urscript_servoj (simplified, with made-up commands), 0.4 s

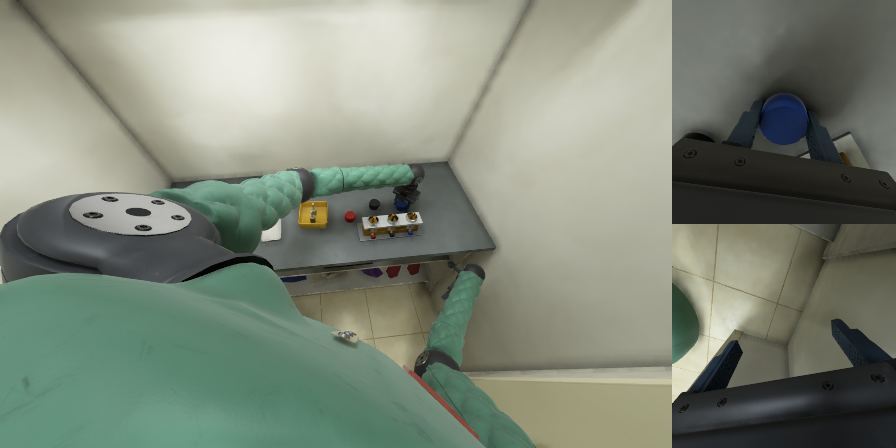R joints 17 -8 14 57 -12 -72 -80, 732 -233 577, 0 0 -100, 95 -30 0, 110. L joints 49 24 -67 65 54 -78 30, 877 164 814, 0 1 -100, -13 -99 -1, 51. Torso joints 930. Base. Head 34 55. Camera 126 42 1677, 46 32 -83, 56 -83 0
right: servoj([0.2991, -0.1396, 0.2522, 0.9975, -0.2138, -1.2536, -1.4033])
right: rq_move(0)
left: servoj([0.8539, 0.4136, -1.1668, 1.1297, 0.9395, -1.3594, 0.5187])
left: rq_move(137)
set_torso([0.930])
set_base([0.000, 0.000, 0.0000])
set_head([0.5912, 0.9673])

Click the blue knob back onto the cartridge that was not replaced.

left: servoj([0.8543, 0.4228, -1.1483, 1.1597, 0.9384, -1.3882, 0.5944])
left: rq_move(159)
